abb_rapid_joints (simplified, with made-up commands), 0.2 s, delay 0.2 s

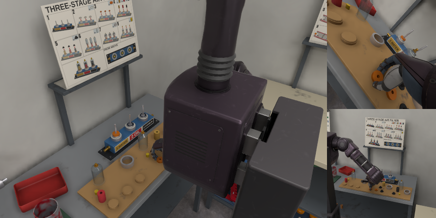R joints -17 51 -26 104 13 -31 36, 328 -263 25, 0 0 -100, 98 19 0, 27, tips 12 16 105, 20 56 106, 6 56 106, -9 34 55, -18 33 50. Torso joints 851. Base. Camera -91 410 852, 42 -70 -58, -85 -53 2
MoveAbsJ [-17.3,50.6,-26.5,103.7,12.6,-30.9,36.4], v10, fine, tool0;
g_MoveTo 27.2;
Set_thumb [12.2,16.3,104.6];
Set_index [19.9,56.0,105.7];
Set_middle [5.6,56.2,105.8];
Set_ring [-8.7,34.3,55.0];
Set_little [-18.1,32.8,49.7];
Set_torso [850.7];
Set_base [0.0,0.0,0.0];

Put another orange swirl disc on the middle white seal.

MoveAbsJ [-17.4,50.9,-26.3,104.3,12.7,-31.3,36.5], v20, fine, tool0;
g_MoveTo 9.8;
Set_thumb [13.3,30.1,101.6];
Set_index [19.0,51.1,104.2];
Set_middle [4.6,51.7,103.3];
Set_ring [-8.7,34.3,53.1];
Set_little [-17.1,32.8,47.7];
Set_base [0.1,0.0,0.0];
